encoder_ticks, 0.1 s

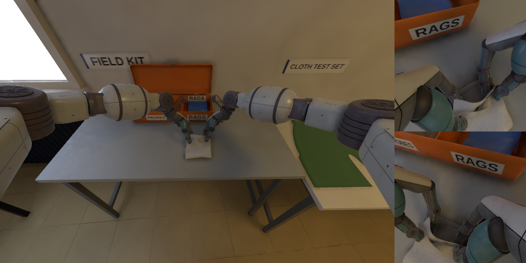R joints 101 34 -99 77 109 -62 40, 725 -51 864, -68 37 -63, 72 22 -66, 1, tips 22 48 152, 30 69 154, 6 70 154. L joints 106 33 -108 79 116 -57 40, 714 41 862, -69 -37 -62, -71 21 67, 1, tips 21 -48 152, 30 -69 154, 6 -70 153. Torso joints 482. Base. Head 0 45. Camera 196 0 1448, 71 0 -71, 0 -100 0
3202,2436,925,2929,3291,1342,2501,1,22,48,152,30,69,154,6,70,154,3260,2423,824,2946,3362,1396,2500,1,21,-48,152,30,-69,154,6,-70,153,482,0,0,2048,2049,2561

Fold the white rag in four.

3202,2435,925,2929,3291,1342,2500,14,21,41,153,29,75,155,5,76,155,3259,2422,824,2945,3363,1395,2500,14,21,-40,153,29,-75,155,6,-76,154,482,0,0,2048,2049,2560
